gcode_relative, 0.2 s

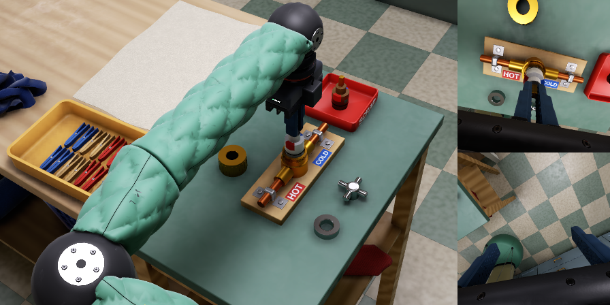R 674 -586 295, 0 0 -100, 0 -100 0, 110. L 735 -39 131, 0 0 -100, 30 -95 -1, 8. Base. Camera 125 490 943, 58 -36 -73, -60 -80 -8

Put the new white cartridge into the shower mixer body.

T2 G91 G1 X0.3 Y0.0 Z-9.6 A0.0 B0.0 C0.0 S0.0
